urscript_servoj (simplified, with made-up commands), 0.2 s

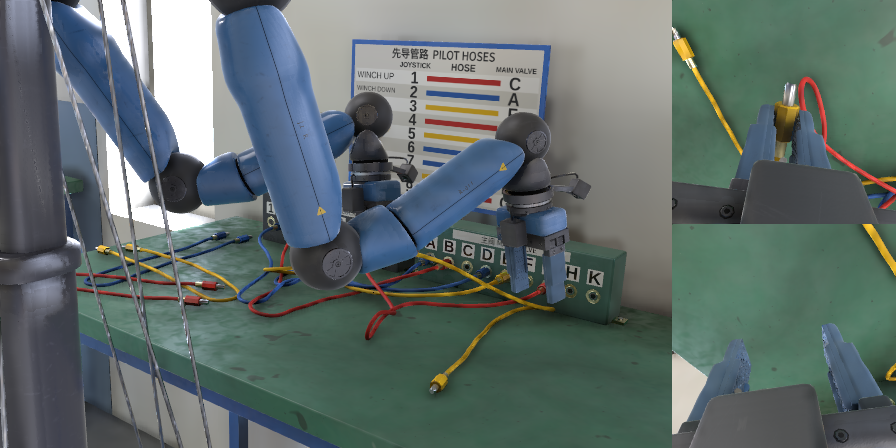R joints 33 11 113 -3 -113 165, 433 -461 136, 13 -13 -98, 35 93 -8, 60. L joints -54 27 91 10 -113 -142, 354 -221 149, -9 -15 -98, 33 93 -17, 17. Torso joints 747. Base. Camera -576 -866 495, 76 59 -25, 62 -79 2
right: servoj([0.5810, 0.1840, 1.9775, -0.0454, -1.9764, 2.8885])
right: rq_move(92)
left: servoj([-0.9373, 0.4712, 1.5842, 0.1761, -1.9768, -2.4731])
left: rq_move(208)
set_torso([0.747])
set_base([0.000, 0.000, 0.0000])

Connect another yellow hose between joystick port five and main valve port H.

right: servoj([0.5787, 0.1829, 1.9805, -0.0463, -1.9780, 2.8900])
left: servoj([-0.9361, 0.4685, 1.5899, 0.1763, -1.9782, -2.4736])
left: rq_move(255)
